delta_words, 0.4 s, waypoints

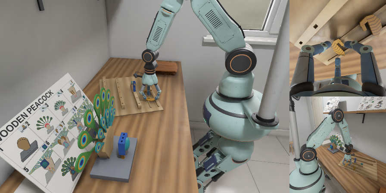R 36 554 910, 1 100 1, 82 -1 57, 50, tips 0 -29 147, 24 14 147, -37 22 147. Base. Camera 595, 1 52 85, 100 -2 0

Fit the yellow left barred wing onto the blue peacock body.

R down 12 tipaway 0 close 1t500501500i500500500m500500500
